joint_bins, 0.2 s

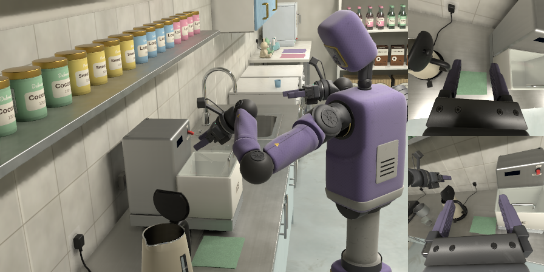R joints 40 26 -23 142 -124 63 24, 307 22 1417, 48 87 -7, 86 -49 -16, 68. L joints -36 71 57 141 45 -90 -107, 298 374 1335, 68 45 -58, 65 -74 19, 44. Torso joints 621. Camera -933 1123 1807, 81 -50 -30, -54 -84 -5

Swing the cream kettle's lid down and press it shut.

128 128 128 128 128 128 128 255 125 145 110 119 115 116 164 165 128
